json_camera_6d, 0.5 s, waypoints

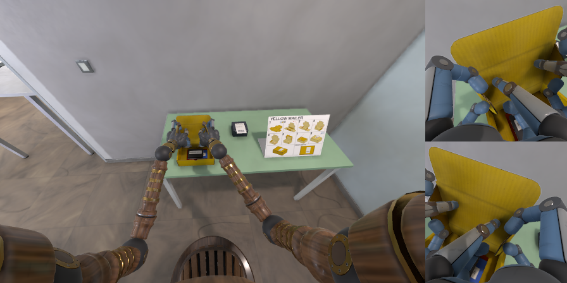R -59 -78 950, -32 -45 83, 85 24 46, 14, tips 0 0 179, 34 0 132, 0 34 131, -34 0 132. L -182 -73 945, 22 -47 85, 86 -32 -40, 14, tips 0 1 179, 34 0 132, 0 -33 131, -34 0 132. Base. Camera 865, 0 -66 -75
{"right": {"position": [-0.059, -0.078, 0.950], "rotation": [0.413, -0.857, -0.308, 0.851, 0.243, 0.465], "gripper": 0.014, "thumb": [0.000, 0.000, 0.179], "index": [0.034, 0.000, 0.132], "middle": [0.000, 0.034, 0.131], "ring": [-0.034, 0.000, 0.132]}, "left": {"position": [-0.182, -0.073, 0.945], "rotation": [-0.459, -0.822, -0.337, 0.861, -0.318, -0.398], "gripper": 0.014, "thumb": [0.000, 0.001, 0.179], "index": [0.034, 0.000, 0.132], "middle": [0.000, -0.033, 0.131], "ring": [-0.034, 0.000, 0.132]}, "base": [0.000, 0.000, 0.000]}

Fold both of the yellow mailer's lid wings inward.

{"right": {"position": [-0.049, -0.077, 0.952], "rotation": [0.400, -0.866, -0.300, 0.848, 0.226, 0.478], "gripper": 0.015, "thumb": [0.000, 0.000, 0.178], "index": [0.034, 0.000, 0.132], "middle": [0.000, 0.035, 0.133], "ring": [-0.034, 0.000, 0.132]}, "left": {"position": [-0.192, -0.070, 0.946], "rotation": [-0.444, -0.832, -0.332, 0.860, -0.292, -0.419], "gripper": 0.015, "thumb": [0.000, 0.001, 0.179], "index": [0.034, 0.000, 0.132], "middle": [0.000, -0.034, 0.132], "ring": [-0.034, 0.000, 0.132]}, "base": [0.000, 0.000, 0.000]}
